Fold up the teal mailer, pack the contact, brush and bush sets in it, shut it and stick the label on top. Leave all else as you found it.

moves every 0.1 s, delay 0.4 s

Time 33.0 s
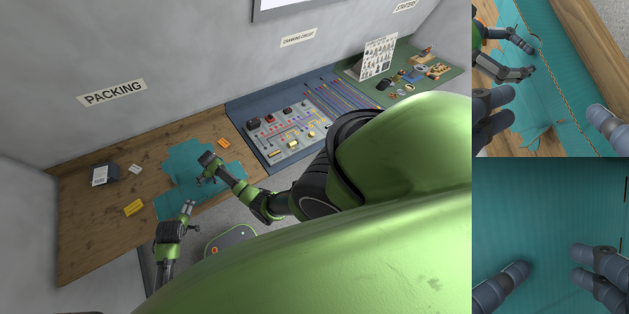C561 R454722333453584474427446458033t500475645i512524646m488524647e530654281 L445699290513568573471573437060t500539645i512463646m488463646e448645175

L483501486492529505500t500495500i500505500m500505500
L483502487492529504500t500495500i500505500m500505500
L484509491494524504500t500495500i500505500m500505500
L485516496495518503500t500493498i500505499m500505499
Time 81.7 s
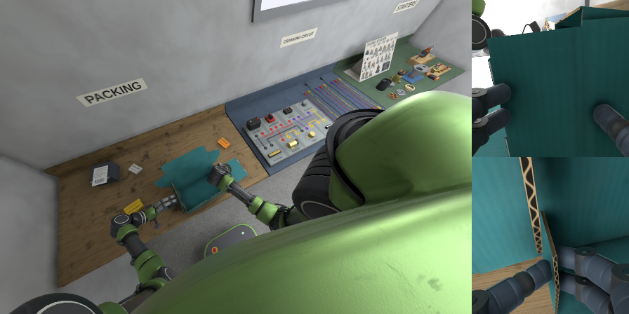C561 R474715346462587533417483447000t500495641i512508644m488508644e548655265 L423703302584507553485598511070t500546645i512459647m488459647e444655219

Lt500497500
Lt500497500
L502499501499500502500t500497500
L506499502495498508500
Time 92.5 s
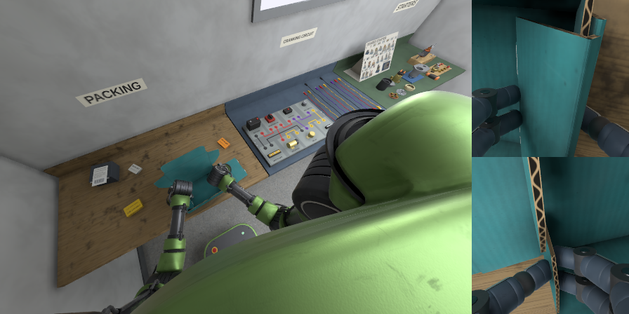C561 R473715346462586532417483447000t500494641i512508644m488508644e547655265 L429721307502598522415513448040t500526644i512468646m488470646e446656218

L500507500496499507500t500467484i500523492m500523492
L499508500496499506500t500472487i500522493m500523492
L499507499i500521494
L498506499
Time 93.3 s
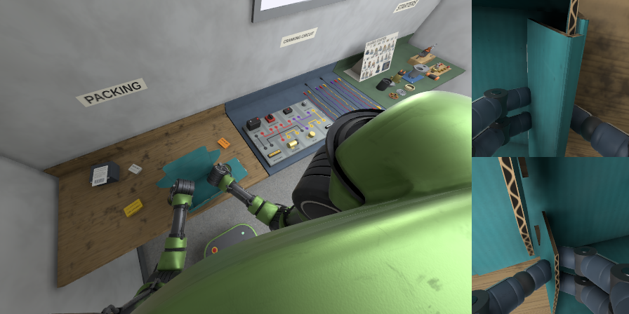C561 R473715346462587532417483447000t500494641i512508644m488507644e548655265 L429721307499598520415509448022t500517642i512478645m488480644e446656219

L495506497
L495506497t500478490i500521493m500522492
hold
hold
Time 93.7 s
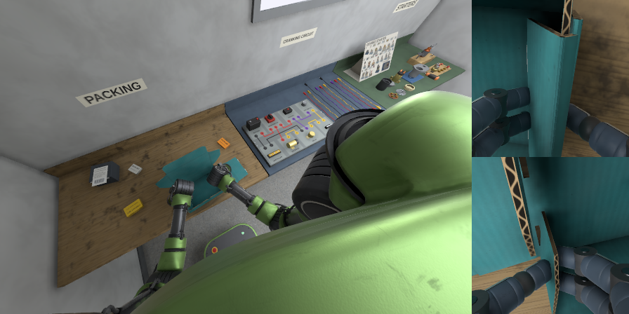C561 R473716346462587532417483447000t500494641i512508644m488507644e547655265 L428721307499598520415510448021t500516641i512477645m488479645e445656219

L497506497
hold
hold
hold
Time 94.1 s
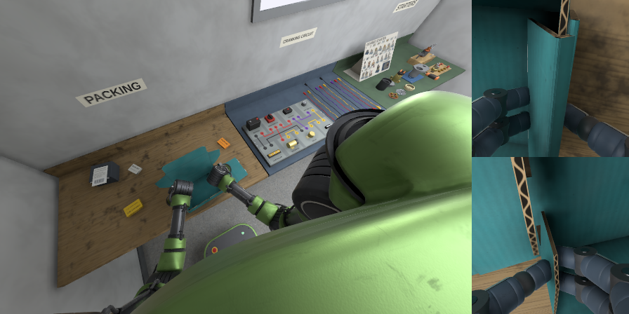C561 R473715346462587532417483447000t500494641i512508644m488508644e547655265 L428721307499598520415510448020t500514641i512477645m488479645e445656219

L497507497
L497508497
Ri500479488m500480489 L497510497
hold
L497511497
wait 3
L500506498499500499500
L502503499500500498500t500481491i500520494m500520493
L503499500501500496500t500487495i500515496m500515496
L505495501502501495500t500491497i500510498m500510498
L507491502503501495500t500496498i500503499m500504499
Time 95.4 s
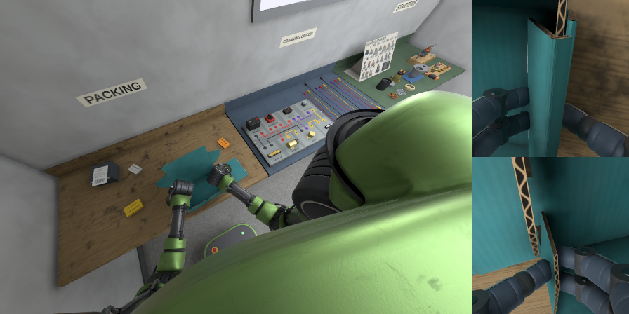C561 R473716346462586532417483447000t500494641i512508644m488508644e547655266 L427721307499598521415510448019t500514641i512477645m488479645e445656219

L507489503503501496500t500499499i500500499m500500499
L505494502500500500500t500499499i500499499m500498499
Ri500478487 L502502501497499504500t500496499i500501500m500501500
L500507500496498506500t500502502i500500501m500500501
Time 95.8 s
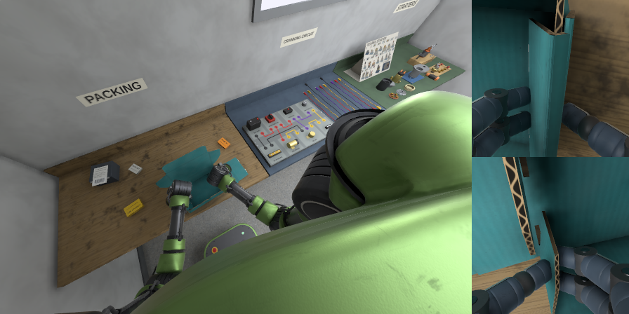C561 R474715346462587532417483447000t500494641i512508644m488507644e548655265 L429720307503598522415514449022t500516642i512477646m488479646e446656218

L499508499496498506500t500495500i500506500m500506500
L499507498t500484494i500514496m500514496
L498507498t500473487i500522492m500522492
L497506497t500473486i500521492m500521492
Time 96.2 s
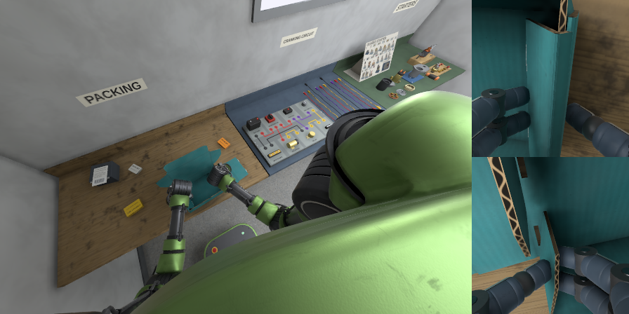C561 R473715346462587532417483447000t500494642i512509644m488507644e548655265 L430719307503598522415514449027t500520643i512475645m488477645e446656218

L497504498t500475487i500520493m500521492
L498502499t500478489i500519493m500520492
L498502499i500520493m500521492
L497503499t500480490
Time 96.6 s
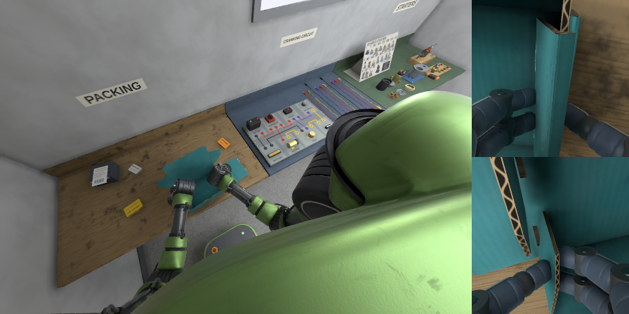C561 R473715346462587532417483447000t500494642i512509644m488507644e548655265 L429722307498598519416508447014t500513641i512483644m488484644e446655220

L496503498m500521491
hold
hold
hold
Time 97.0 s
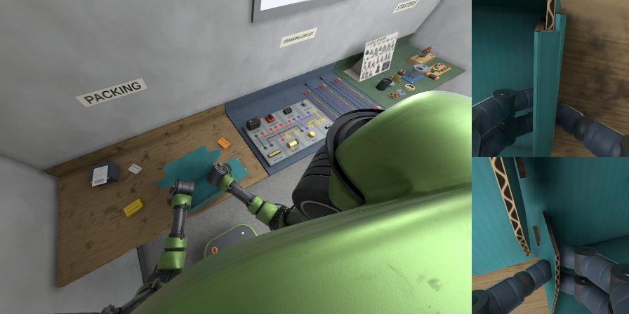C561 R473715346462587533417483447000t500494641i512509644m488507644e547655265 L428722306498598519415509447009t500510640i512484644m488485644e445656219

Lt500482491i500520492
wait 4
L499504498
Ri500477486m500481490 L499505498
L499507498
hold
L499508498
hold
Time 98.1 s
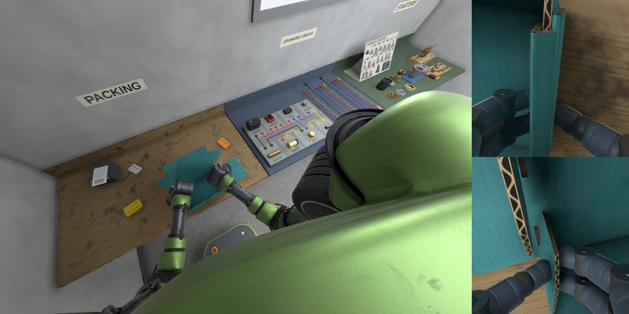C561 R473715346462587532417483447000t500494641i512508644m488507644e547655265 L427722306498598519415509447008t500509640i512484645m488485645e445656219

Lt500481490i500519492m500520492
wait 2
R499501499t500513494i500480488m500485492 L499507498504501499500
Rt500509496i500486492m500489494 L500508498508502497500
R499500499t500503499i500495498m500496499 L501508498512502496500
R499499499t500499500i500501500m500501500 L502508498513502495500
R500498499t500498500i500502500m500502500 L503509498514502495500
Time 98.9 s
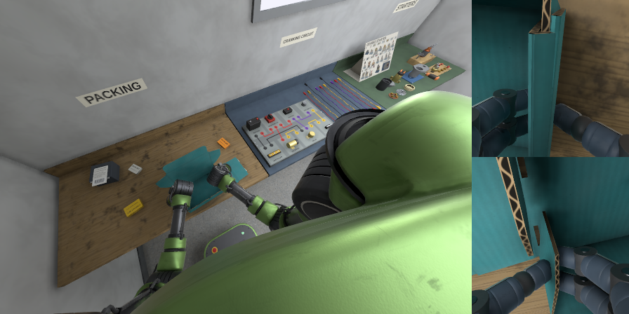C561 R473715346462586533417483447000t500494642i512508644m488507644e547655266 L427722306498598520415509447007t500509640i512484644m488485644e445656219

R501495499t500500499i500500499m500500499 L504509498513503495500
R503486496t500500499i500500499m500501500 L504508498510502497500
R505476492499499501500t500497500i500503500m500504500 L504508499
R505471490496495502500i500504500
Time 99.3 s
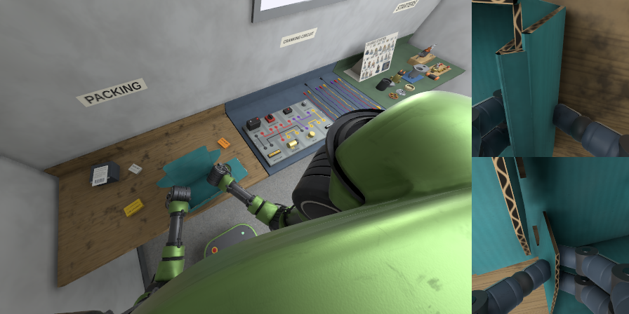C561 R473715346462587532417483447000t500492642i512510645m488508645e547655266 L428722307503595532415519451007t500508639i512484644m488485645e446655213

R505472490493491503500t500497500m500503500
R503476491491488504500t500497501m500503501
R499479490489488504500t500497502i500501501
R487480484488490505500t500496503i500502502m500503502
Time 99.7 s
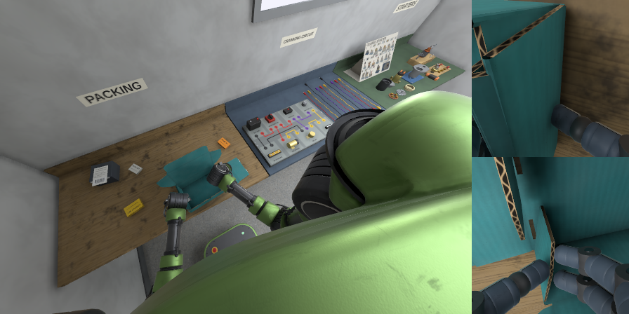C561 R474710344462587531417483447005t500490642i512512645m488510644e549655265 L428723307507591542415527455007t500507639i512484644m488484646e447655206

R472480476486492507500t500496503i500501502
R461481470486493508500t500500501i500499500m500500501
R455484469485494508500t500499501i500500501m500501501
R450489471485495507500
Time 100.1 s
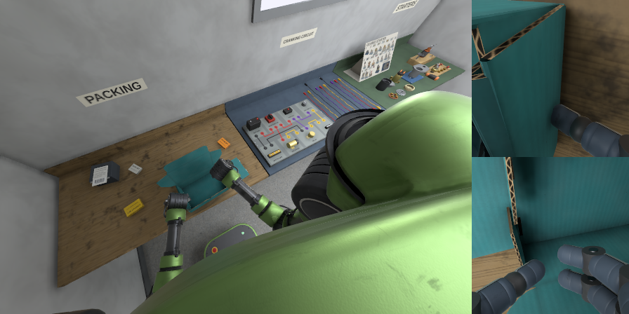C561 R474703341455588517425474439011t500486643i512515645m488514645e550655263 L428723307507590542415527455006t500507639i512484644m488484646e447655206

R447495475485496507500i500501500
R444500478486496507500t500499500
R443503480486496507500
R443506481486496506500
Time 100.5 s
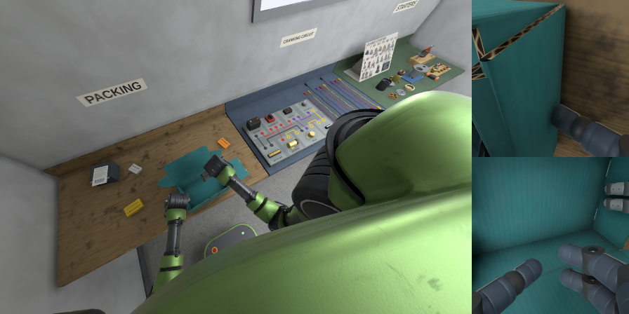C561 R462697331447585500433458439015t500484645i512516647m488515646e547655266 L428723307507590542415527455006t500507639i512484644m488484646e447655206

R443508481486497506500
R444512479489498503500
R448515479492499501500
R463513484495500499500
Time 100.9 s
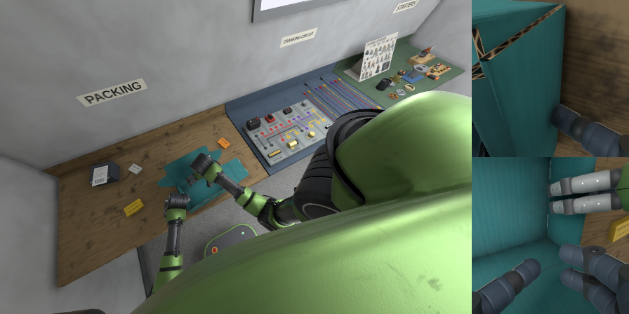C561 R443696323441579485439444444016t500483646i512516646m488516647e537655273 L428723307507590542415527455006t500507639i512484644m488484646e447655206

hold
hold
R500500499
hold
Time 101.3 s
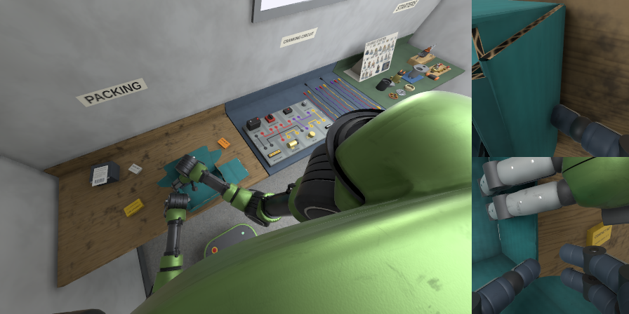C561 R425701317439575474442436450016t500483646i512516646m488516647e525653280 L428723307507590542415527455006t500507638i512484644m488484646e447655206

hold
hold
R503503501
R505507502
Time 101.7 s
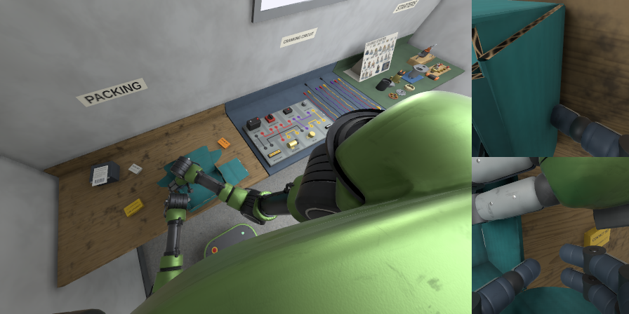C561 R422702315439575473442435451016t500483646i512516646m488516647e521652281 L428723307507590542415527456006t500507638i512484644m488484646e447655206

R505510503
R504511502
R504512502
R503513501t500496502
R503514501t500492503
R503514500t500489504
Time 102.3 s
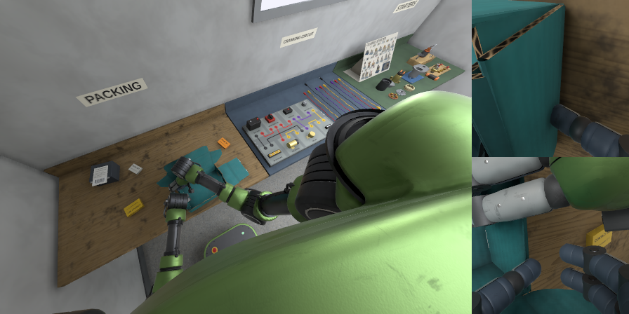C561 R422703316439575473442435451015t500485645i512516646m488516647e522652281 L428723307507590542415527456006t500507638i512484644m488484646e447655206

R502513499t500485506
Rt500481507
Rt500477509
Rt500474509
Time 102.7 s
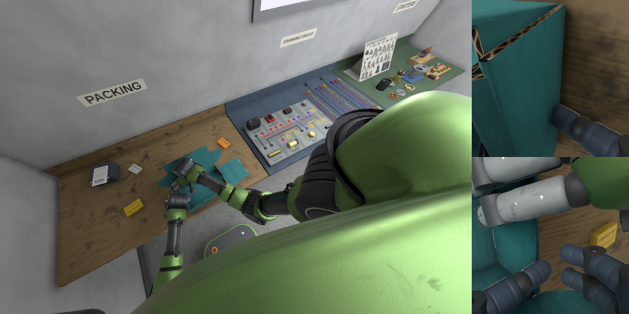C561 R423706317439575473442435451006t500493641i512516646m488516647e522652281 L428723307507590542415527455006t500507638i512484644m488485646e447655206

Rt500471510
Rt500468510
Rt500466510
Rt500463509
Rt500461509 Lt500488496i500515495m500516493
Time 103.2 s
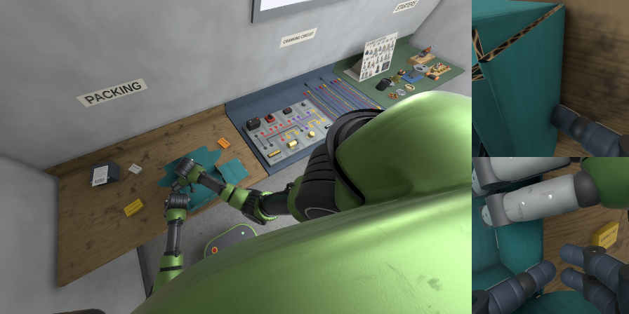C561 R423706317439574473442435451004t500496640i512516646m488516647e522652281 L428723307507590542415527455006t500507638i512484644m488485645e446655207

Rt500460508 Lt500494499i500510497m500512495
Rt500459508 Lt500497501i500507498m500508497
Rt500458507 Lt500499501i500505498m500506497
Rt500458507 Lt500500501i500503499m500505498
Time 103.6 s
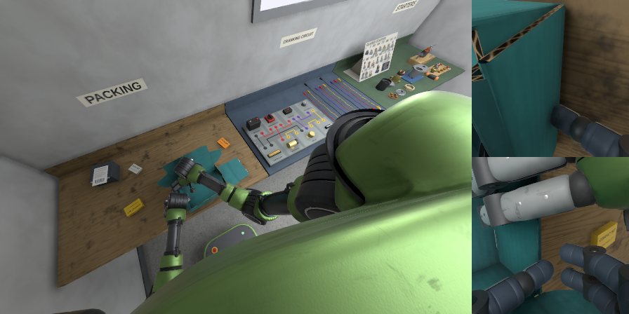C561 R423706317439574473442435451005t500494641i512516646m488516647e522652282 L428723307507590542415527456006t500507638i512484644m488485645e446655207

Lt500500501i500502500m500503499
Lt500500501i500501501m500502500
Li500500501m500501500
Lt500497500i500502500m500502500
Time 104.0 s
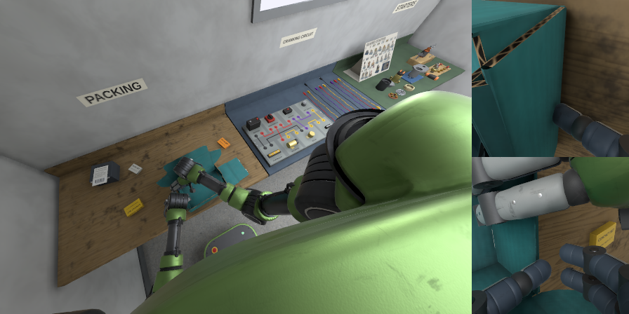C561 R422705317438574473442435451007t500492642i512516646m488516647e521652282 L428723307507590543415527455009t500510641i512484644m488485645e446655207

hold
Lt500496499
hold
R502515500 Lt500496499
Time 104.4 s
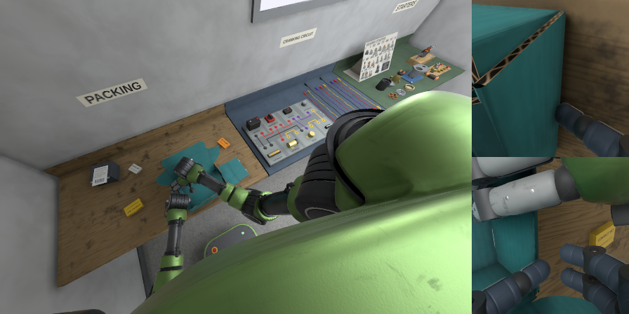C561 R422705317438574473442434451008t500491642i512516646m488516647e521652282 L428724307507590542415527455011t500512642i512484645m488485646e446655207

R502517500
R502518500 Li500501500
R502519500
hold
hold
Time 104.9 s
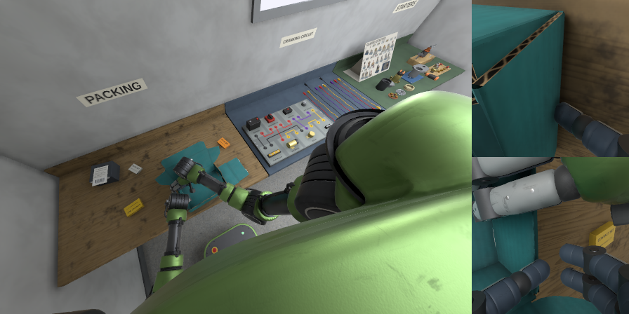C561 R422705317438574473442435451008t500491642i512516646m488516647e521652282 L428724307507590542415527455009t500511642i512485645m488485646e446655207

Lm500501500
hold
hold
R501510499
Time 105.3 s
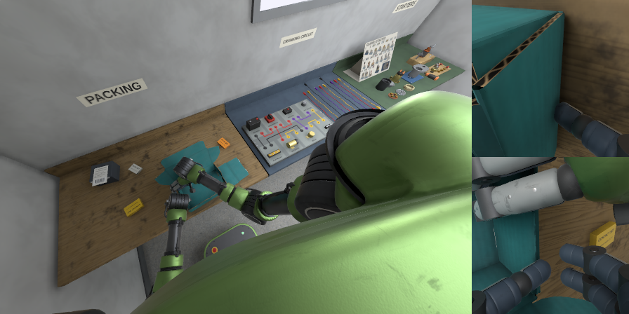C561 R422705318438574473443434451007t500492642i512516646m488516647e521652282 L428724307507590542415527455009t500511643i512485646m488485646e446655207

R500502498
R499495498 Lm500501500
R500491499
R501494500 Lm500502500
Lt500497499i500502500
Rt500477502 Li500503499m500504499
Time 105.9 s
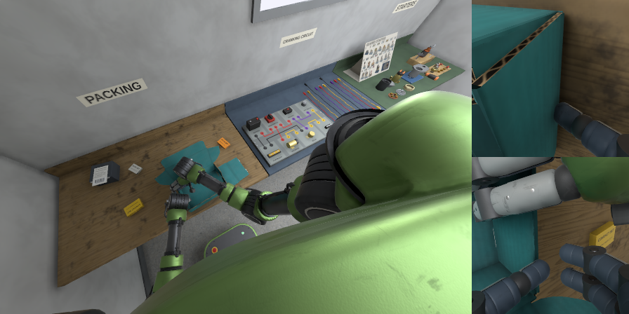C561 R422705317439574473442435451010t500489643i512516646m488516647e521652282 L428724307507590542415527455009t500510642i512485646m488485646e446655207

Rt500481501
R504505501t500484501
Rt500486501
Rt500489501 Lt500490495i500509497m500510497
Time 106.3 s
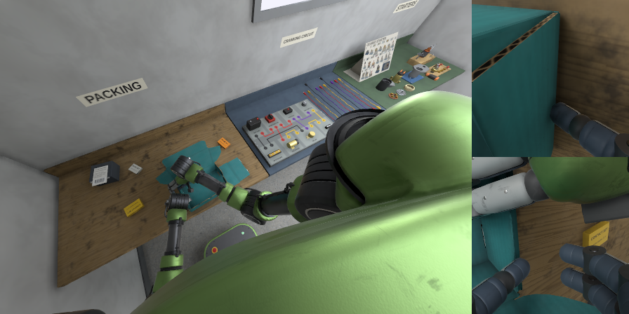C561 R422701316439574473442435451026t500473648i512516646m488516647e521652281 L429724307507590542415527456008t500508642i512484646m488484647e447655206

Rt500490501 Lt500481489i500517494m500519493
Rt500492501 Lt500476484i500522491m500523490
Rt500494501
Rt500495501 Li500522491m500523490
Rt500496501 Li500522490
Rt500497500
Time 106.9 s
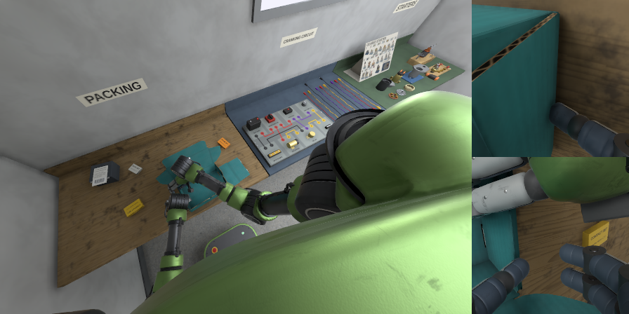C561 R422701316439574473442435451026t500473648i512516646m488516647e522652281 L429724306507590542415527456004t500506641i512486645m488486646e447655206

Rt500499500 Lt500477485
Rt500499500
Rt500501500
Rt500501500
Rt500502499
